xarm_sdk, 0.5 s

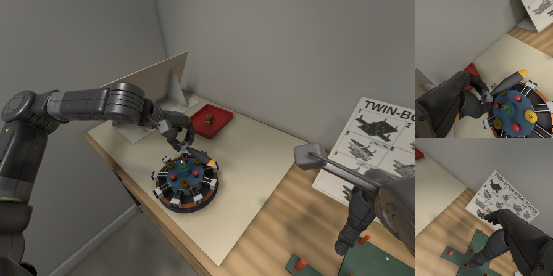R 528 -231 1074, 0 0 -100, 100 0 0, 96, tips 15 -12 123, 21 106 124, 4 106 125, -13 107 122, -28 104 102. L 511 186 1005, 1 1 -100, -100 1 -1, 22, tips 15 -28 124, 24 -65 126, 6 -65 125, -10 -43 56, -22 -42 51. Base. Camera 282 -162 1398, 51 53 -68, 67 -74 -8
right.set_servo_cartesian([527.6, -231.3, 1073.5, -179.8, 0.0, 90.0])
right.set_gripper_position(850)
right.move_thumb(14.9, -12.0, 123.1)
right.move_index(21.1, 105.6, 124.2)
right.move_middle(3.9, 106.3, 125.3)
right.move_ring(-12.5, 106.7, 121.6)
right.move_little(-28.1, 104.4, 102.2)
left.set_servo_cartesian([510.7, 185.6, 1004.8, -179.6, 0.3, -90.6])
left.set_gripper_position(194)
left.move_thumb(14.7, -28.3, 124.4)
left.move_index(23.8, -65.4, 125.5)
left.move_middle(6.3, -64.9, 125.3)
left.move_ring(-10.0, -43.0, 55.9)
left.move_little(-21.8, -41.8, 51.0)
base.move(0.0, 0.0, 0.0)

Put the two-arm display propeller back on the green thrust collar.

right.set_servo_cartesian([527.7, -231.4, 1073.6, -179.9, 0.0, 90.0])
left.set_servo_cartesian([477.8, 160.8, 1004.7, -179.8, 0.0, -90.6])
left.set_gripper_position(60)
left.move_thumb(15.7, -38.4, 121.3)
left.move_index(22.8, -59.5, 123.6)
left.move_middle(6.2, -59.5, 123.3)
left.move_ring(-10.2, -43.3, 55.8)
left.move_little(-21.1, -41.0, 51.8)
